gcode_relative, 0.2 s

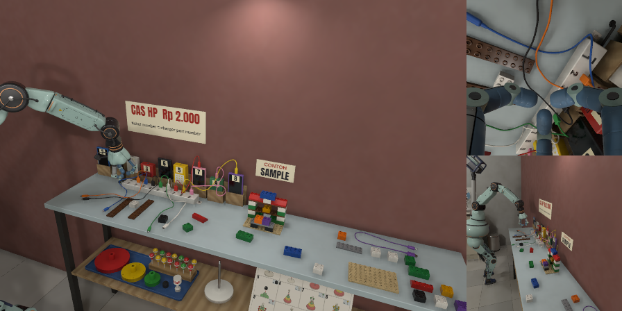R 407 -486 128, 25 -4 -97, 94 -24 25, 16, tips 0 -17 131, 14 8 131, -14 8 131. Base. Camera -866 -1158 829, 91 13 -39, 15 -99 4

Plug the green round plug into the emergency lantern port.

G91 G1 X-30.1 Y-1.3 Z8.8 A2.9 B11.7 C-1.0 S20.9
